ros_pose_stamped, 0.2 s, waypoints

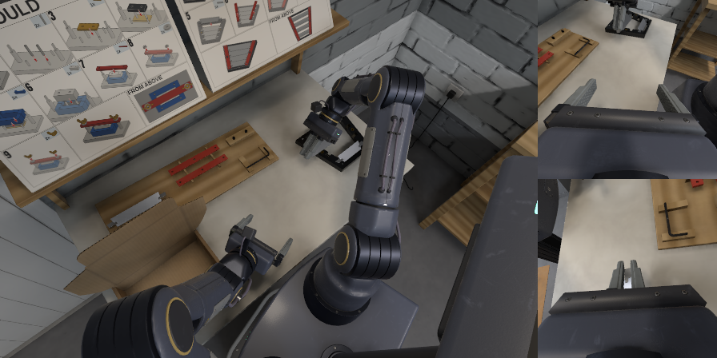R 344 -460 884, 7 73 -68, 95 -26 -18, 11. L 279 -157 949, 5 -84 -54, -100 -6 1, 110. Base. Camera 138 99 1755, 25 -41 -88, -82 -58 4
right_pose: {position: {x: 0.3441, y: -0.4599, z: 0.8836}, orientation: {x: -0.750, y: -0.529, z: -0.258, w: 0.302}}
right_gripper: {position: 0.0109}
left_pose: {position: {x: 0.2789, y: -0.1566, z: 0.9490}, orientation: {x: 0.639, y: -0.601, z: 0.347, w: 0.331}}
left_gripper: {position: 0.1100}
base: {forward: 0.0000, left: 0.0000, turn_left: 0.000}

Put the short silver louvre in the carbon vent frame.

right_pose: {position: {x: 0.3003, y: -0.5217, z: 0.8751}, orientation: {x: -0.749, y: -0.523, z: -0.241, w: 0.327}}
right_gripper: {position: 0.0000}
left_pose: {position: {x: 0.2789, y: -0.1560, z: 0.9492}, orientation: {x: 0.639, y: -0.601, z: 0.347, w: 0.331}}
base: {forward: 0.0002, left: 0.0001, turn_left: 0.000}
